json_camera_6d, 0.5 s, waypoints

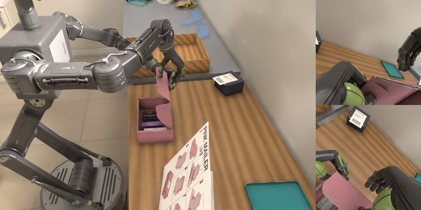R 42 -122 1109, -33 78 54, 93 16 33, 42, tips 15 18 125, 21 76 126, 4 75 125, -13 76 122, -27 78 109. L 51 -88 1214, 6 85 -53, -100 6 0, 2, tips 14 -32 124, 22 -48 125, 5 -50 125, -12 -52 119, -26 -52 109. Base. Camera 1639, -3 -78 -62
{"right": {"position": [0.042, -0.122, 1.109], "rotation": [-0.170, -0.608, 0.776, 0.930, 0.162, 0.330], "gripper": 0.042, "thumb": [0.015, 0.018, 0.125], "index": [0.021, 0.076, 0.126], "middle": [0.004, 0.075, 0.125], "ring": [-0.013, 0.076, 0.122], "little": [-0.027, 0.078, 0.109]}, "left": {"position": [0.051, -0.088, 1.214], "rotation": [-0.032, -0.526, -0.850, -0.998, 0.065, -0.003], "gripper": 0.002, "thumb": [0.014, -0.032, 0.124], "index": [0.022, -0.048, 0.125], "middle": [0.005, -0.050, 0.125], "ring": [-0.012, -0.052, 0.119], "little": [-0.026, -0.052, 0.109]}, "base": [0.000, 0.000, 0.000]}

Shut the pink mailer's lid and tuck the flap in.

{"right": {"position": [0.030, -0.079, 1.144], "rotation": [-0.171, -0.607, 0.776, 0.847, 0.312, 0.430], "gripper": 0.032, "thumb": [0.015, 0.018, 0.124], "index": [0.021, 0.075, 0.125], "middle": [0.004, 0.075, 0.125], "ring": [-0.013, 0.075, 0.122], "little": [-0.028, 0.077, 0.109]}, "left": {"position": [0.051, -0.087, 1.214], "rotation": [-0.030, -0.525, -0.851, -0.998, 0.064, -0.004], "gripper": 0.000, "thumb": [0.020, -0.069, 0.106], "index": [0.018, -0.026, 0.113], "middle": [0.005, -0.035, 0.116], "ring": [-0.012, -0.050, 0.119], "little": [-0.026, -0.050, 0.108]}, "base": [0.000, 0.000, -0.001]}
